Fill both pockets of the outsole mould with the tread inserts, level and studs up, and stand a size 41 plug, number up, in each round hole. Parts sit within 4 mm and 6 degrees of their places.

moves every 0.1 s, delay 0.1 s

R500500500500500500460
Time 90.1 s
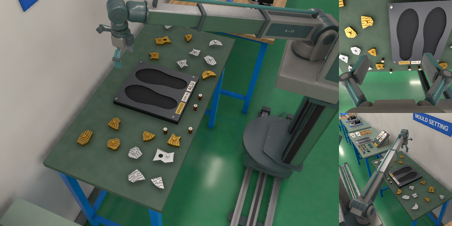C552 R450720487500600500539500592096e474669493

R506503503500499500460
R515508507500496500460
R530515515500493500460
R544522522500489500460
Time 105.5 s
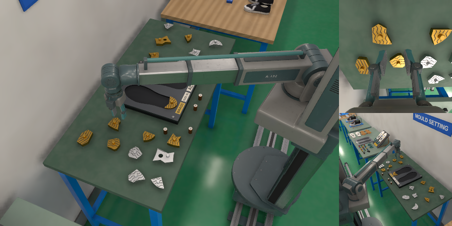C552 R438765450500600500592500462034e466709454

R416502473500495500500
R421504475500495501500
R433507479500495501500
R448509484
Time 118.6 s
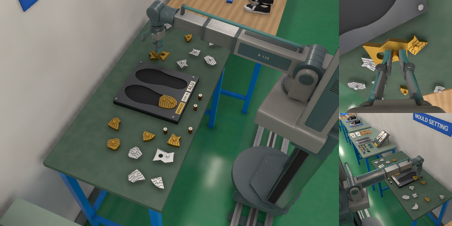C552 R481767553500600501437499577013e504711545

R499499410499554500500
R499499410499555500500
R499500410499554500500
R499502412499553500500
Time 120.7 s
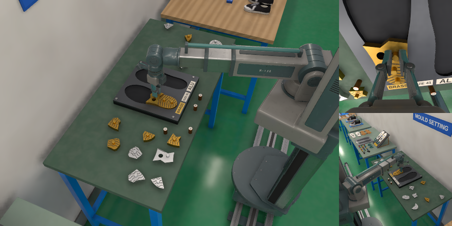C552 R480779493499600499555502584013e506721491

R500501500
R500499500
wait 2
R500500500500500500510
hold
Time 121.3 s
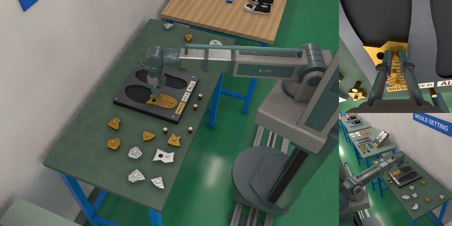C552 R480780493498600499554502584013e506723491

hold
hold
hold
hold
hold
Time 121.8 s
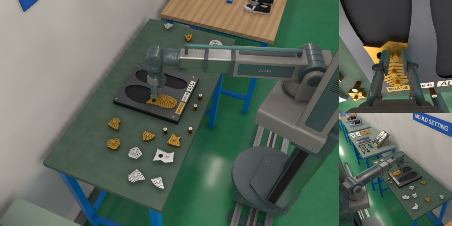C552 R480780493498600499554502584024e506723491

hold
R500488500501500499500
R500475502502500498509
R500464512
R499461525
R497467545
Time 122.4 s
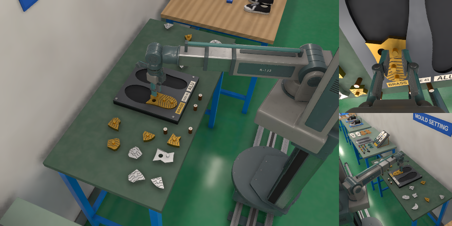C552 R480774494500600500554500584025e505718491

R496475562
R495485575
R495493582
R495497585
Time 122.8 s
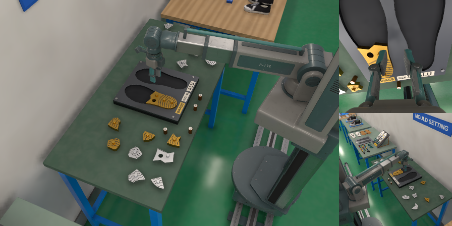C552 R479765511500600500554500584033e504710505

R495500587
R495508587
R495516587
R495522585
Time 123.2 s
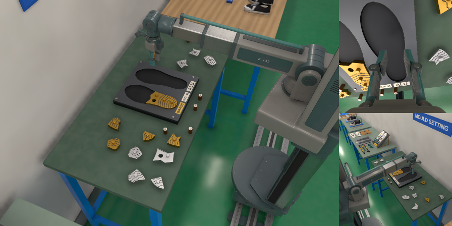C552 R478765537500600500554500584033e501710528

R495524580
R496526568
R497528554500499500500
R498531534
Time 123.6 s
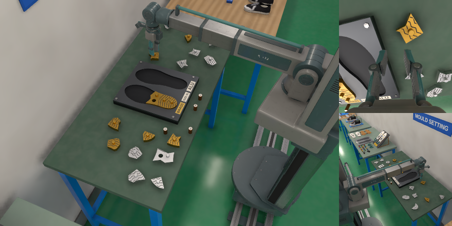C552 R476772563500600500554500584033e498716551

R499531518
R500527506
R500521502
R500513500
